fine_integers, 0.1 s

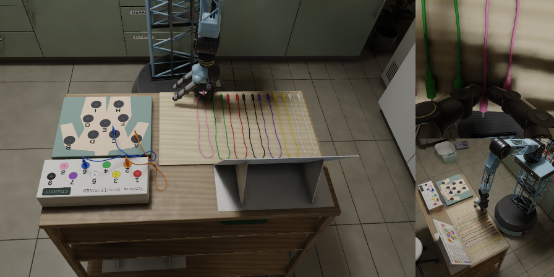R 622 17 823, 0 0 -100, -12 -99 0, 4, tips 0 -15 175, 30 124 158, 0 12 178, -30 124 157. Base. Camera 1691 -246 1970, -58 16 -80, 19 98 6
62228,1669,82251,31352,-1965,3,359,0,-1462,17542,3034,12357,15808,0,1226,17765,-3034,12449,15699,0,0,0

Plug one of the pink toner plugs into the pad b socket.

60372,1820,82136,31344,-1955,-39,0,0,-1062,17442,3034,12057,16008,0,626,17565,-3034,11749,16299,-3,0,2
